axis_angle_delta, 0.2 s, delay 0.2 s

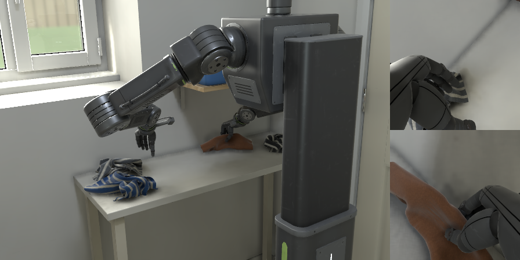R 637 -249 842, 18 3 -98, 98 10 18, 0, tips 13 38 102, 17 49 105, 3 46 104, -11 43 102, -23 45 92. L 510 180 922, 5 -8 -100, -97 25 -7, 49, tips 12 -8 104, 18 -71 105, 3 -70 105, -10 -71 102, -23 -73 92. Base. Camera -798 792 1420, 82 -50 -29, -53 -85 -3

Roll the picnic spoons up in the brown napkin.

right position: 0.6 1.2 0.8; rotation: 0.09 -0.85 0.52 3.5; thumb: 0.2 1.3 -0.6; index: -0.1 -1.1 -0.4; middle: 0.0 -0.3 -0.1; ring: 0.0 0.0 0.0; little: 0.0 0.1 0.0
left position: 0.0 0.0 0.0; gripper: 5.0; thumb: 0.0 0.0 0.0; index: 0.0 0.0 0.0; middle: 0.0 0.1 0.0; ring: 0.0 0.1 0.0; little: 0.0 0.0 0.0
